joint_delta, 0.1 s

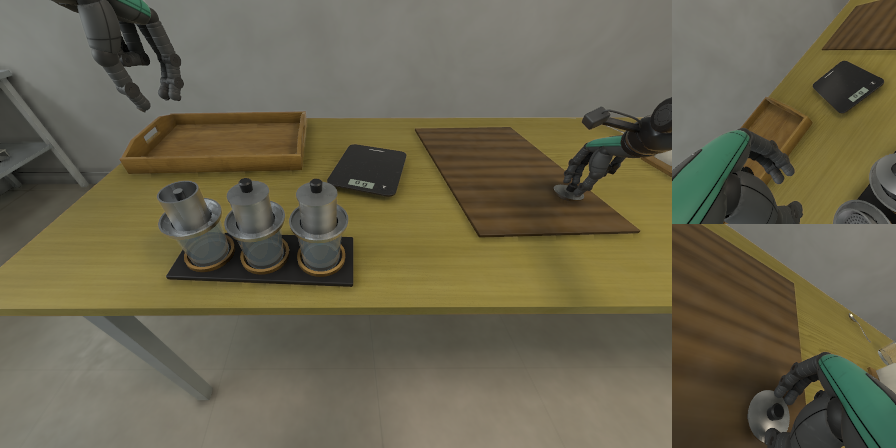R joints 106 53 -84 43 79 -54 12, 727 -541 190, 0 -1 -100, 94 -33 0, 33, tips 14 23 125, 24 71 125, 7 71 125, -10 40 66, -21 39 60. L joints 126 58 -74 96 90 -83 20, 599 234 419, 1 -1 -100, -94 34 -1, 27, tips 15 -25 125, 23 -68 126, 6 -67 126, -10 -40 66, -22 -39 59. Torso joints 101. Base. Head 0 24. Camera 238 0 528, 73 0 -69, 0 -100 0

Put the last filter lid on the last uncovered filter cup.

R496498501496501505498499t500500500r500500500l500500500 L500500500500500500500501t500500500i500499500m500500500r500500499l500500499 B500500500
